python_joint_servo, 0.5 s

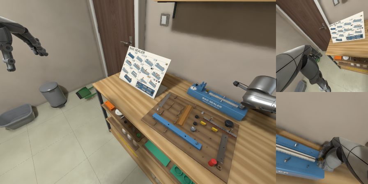R joints 43 85 -58 104 45 -76 101, 615 -599 84, 2 -3 -100, 51 -86 4, 8, tips 16 37 134, 26 61 135, 6 61 135, -11 47 60. L joints 53 112 -18 131 102 -77 48, 472 399 414, 0 0 -100, -100 0 0, 104, tips 9 10 133, 25 -112 135, 6 -113 135, -11 -113 131. Torso joints 659. Base. Camera 138 5 568, 76 5 -65, 6 -100 0
right.servo_j([0.750, 1.477, -1.018, 1.811, 0.791, -1.319, 1.758])
right.gripper.move(0.008)
right.move_thumb(0.016, 0.037, 0.134)
right.move_index(0.026, 0.061, 0.135)
right.move_middle(0.006, 0.061, 0.135)
right.move_ring(-0.011, 0.047, 0.060)
left.servo_j([0.931, 1.947, -0.314, 2.281, 1.782, -1.336, 0.841])
left.gripper.move(0.104)
left.move_thumb(0.009, 0.010, 0.133)
left.move_index(0.025, -0.112, 0.135)
left.move_middle(0.006, -0.113, 0.135)
left.move_ring(-0.011, -0.113, 0.131)
torso.move(0.659)
base.move(0.000, 0.000, 0.000)

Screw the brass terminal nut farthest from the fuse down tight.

right.servo_j([0.892, 1.248, -0.999, 1.569, 0.935, -1.859, 2.227])
right.gripper.move(0.000)
right.move_thumb(0.015, 0.048, 0.131)
right.move_index(0.024, 0.056, 0.133)
right.move_middle(0.006, 0.057, 0.133)
left.servo_j([0.929, 1.957, -0.317, 2.285, 1.785, -1.324, 0.840])
torso.move(0.660)
